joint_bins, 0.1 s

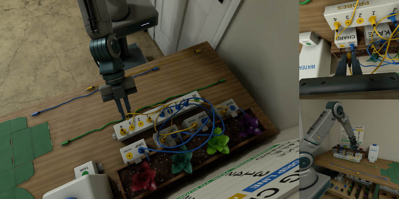R joints 30 31 15 104 22 3 -36, 688 -177 182, 69 -8 -72, 11 99 -2, 11. Torso joints 458. Camera 891 -186 714, -37 18 -91, 43 90 0

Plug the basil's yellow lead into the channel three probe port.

132 139 133 129 124 117 127 0 128
